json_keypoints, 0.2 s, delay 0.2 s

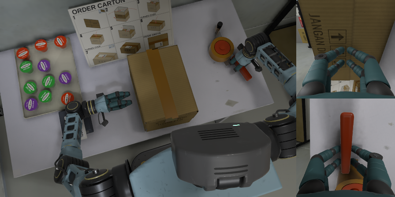R 429 -430 32, 0 0 -100, -27 96 0, 21, tips 19 -17 130, 19 19 130, -19 18 130, -19 -19 130. L 398 109 119, -5 -100 0, 0 0 -100, 4, tips 19 10 131, 19 -10 131, -19 -10 131, -19 10 131. Base. Camera 85 115 1250, 25 -8 -97, -29 -96 0
{"right": {"points": [428.8, -430.1, 151.9, 434.9, -449.5, 32.0, 423.8, -410.6, 31.9], "thumb": [18.8, -17.4, 130.3], "index": [18.6, 19.3, 130.2], "middle": [-18.6, 18.1, 130.5], "ring": [-18.6, -18.7, 130.4]}, "left": {"points": [404.0, 229.0, 119.3, 398.5, 109.1, 107.3, 398.5, 109.1, 131.3], "thumb": [18.5, 10.2, 130.9], "index": [18.6, -10.0, 131.2], "middle": [-18.6, -9.9, 131.2], "ring": [-18.6, 9.9, 131.3]}, "base": [0.0, 0.0, 0.000]}

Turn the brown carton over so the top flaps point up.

{"right": {"points": [428.6, -430.2, 152.1, 437.5, -458.6, 32.1, 421.2, -401.2, 32.1], "thumb": [18.8, -28.4, 131.2], "index": [18.6, 28.3, 131.1], "middle": [-18.6, 28.3, 131.4], "ring": [-18.6, -28.2, 131.4]}, "left": {"points": [404.0, 228.9, 119.2, 398.5, 109.0, 106.9, 398.5, 109.0, 131.4], "thumb": [18.5, 10.7, 131.1], "index": [18.6, -9.5, 131.1], "middle": [-18.6, -9.8, 131.3], "ring": [-18.6, 9.8, 131.3]}}
